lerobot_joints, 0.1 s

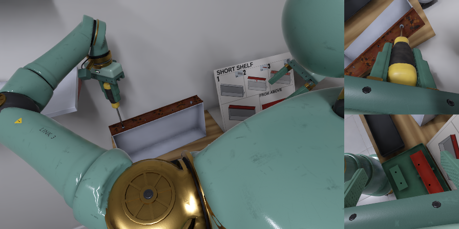R joints 30 62 -13 118 -109 101 -70, 396 -255 1146, 13 65 -75, 98 -20 0, 110. L joints 102 50 -87 87 -128 124 132, 504 310 1186, 0 0 -100, 68 74 0, 29. Torso joints 427. Base. Camera -80 230 1568, 74 -15 -66, -25 -97 -7
{"right_j1.pos": 30.3, "right_j2.pos": 62.3, "right_j3.pos": -13.1, "right_j4.pos": 118.1, "right_j5.pos": -108.9, "right_j6.pos": 100.6, "right_j7.pos": -70.4, "right_grip.pos": 100, "left_j1.pos": 101.8, "left_j2.pos": 49.9, "left_j3.pos": -86.8, "left_j4.pos": 87.2, "left_j5.pos": -128.2, "left_j6.pos": 123.9, "left_j7.pos": 132.0, "left_grip.pos": 26, "t1.pos": 427.4, "forward.pos": 0.0, "left.pos": 0.0, "turn_left.pos": 0.0}

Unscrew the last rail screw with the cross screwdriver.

{"right_j1.pos": 30.2, "right_j2.pos": 62.3, "right_j3.pos": -13.0, "right_j4.pos": 118.2, "right_j5.pos": -108.9, "right_j6.pos": 100.6, "right_j7.pos": -70.4, "right_grip.pos": 100, "left_j1.pos": 100.4, "left_j2.pos": 49.8, "left_j3.pos": -84.2, "left_j4.pos": 87.1, "left_j5.pos": -130.1, "left_j6.pos": 126.1, "left_j7.pos": 148.8, "left_grip.pos": 0, "t1.pos": 427.3, "forward.pos": 0.0, "left.pos": 0.1, "turn_left.pos": 0.0}
